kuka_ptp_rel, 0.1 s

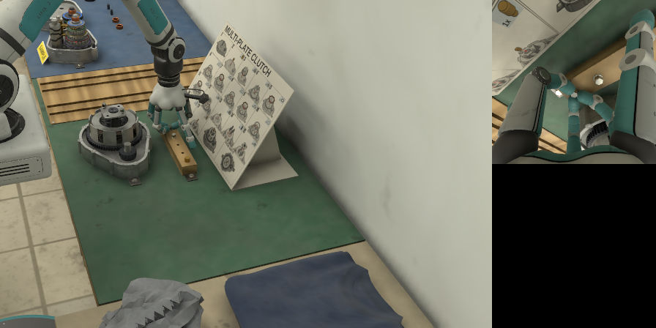R joints -29 47 101 0 31 -151, 525 264 829, 1 0 -100, -100 0 -1, 8, tips 0 -12 133, 103 -33 138, 7 10 132, -7 10 132, -103 -33 138. Torso joints 724. Base. Camera 62 -1268 1859, 34 74 -58, 92 -38 6

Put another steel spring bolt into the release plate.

PTP_REL {A1 -0.03, A2 -0.24, A3 0.12, A4 0.00, A5 0.12, A6 0.04}
GRIP(0.0)
SET_little({little_x 1.4, little_y 0.3, little_z 1.0})
